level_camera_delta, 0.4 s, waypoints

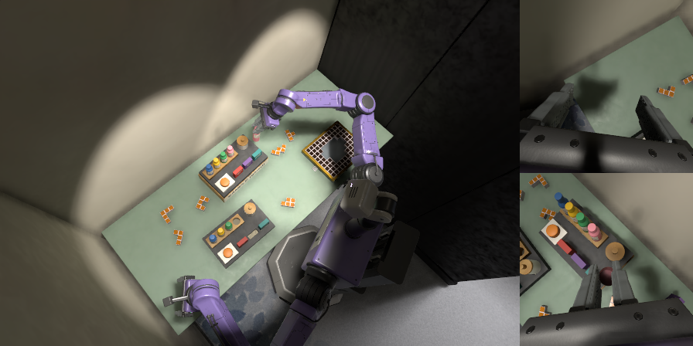R 42 1197 677, -51 86 -8, -16 0 99, 20. L -212 1201 20, -50 87 -1, -2 0 100, 94. Base. Camera 1444, 4 93 37, 100 -5 0

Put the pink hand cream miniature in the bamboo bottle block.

R464497344500491500498 L500500500500500500501 B500500500
